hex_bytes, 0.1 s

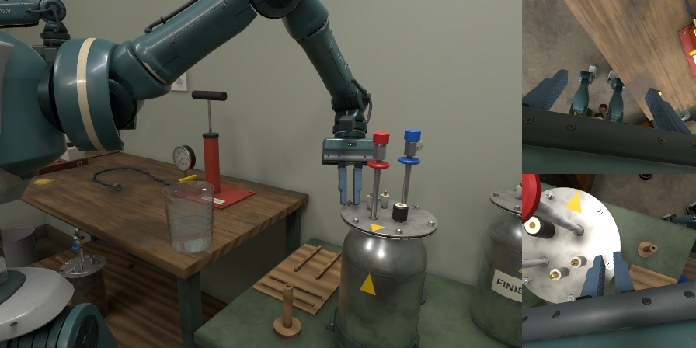R 179 248 647, -4 89 -44, -100 0 9, 14. L -548 56 982, 0 100 0, 99 0 11, 110. Base. Camera 1231, 0 29 96, 100 0 0

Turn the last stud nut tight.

826816807800800800C85800800800800800800000800800800
